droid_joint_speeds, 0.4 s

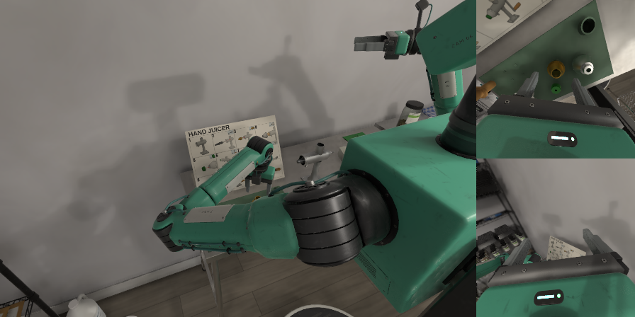R joints 61 48 -14 134 -105 66 28, 496 -169 617, 67 73 -10, 73 -68 -5, 110. L joints 49 37 -63 113 -121 99 25, 505 143 105, 3 -2 -100, -65 -76 0, 70. Torso joints 765. Base. Camera -122 471 796, 74 -29 -60, -37 -93 -1

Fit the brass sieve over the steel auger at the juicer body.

[-0.01, 0.00, 0.00, 0.00, 0.00, 0.00, -0.01, 0.00, 0.01, -0.02, -0.01, -0.02, 0.01, 0.03, 0.00, 0.36, 0.000, 0.000, 0.000, 0.000]
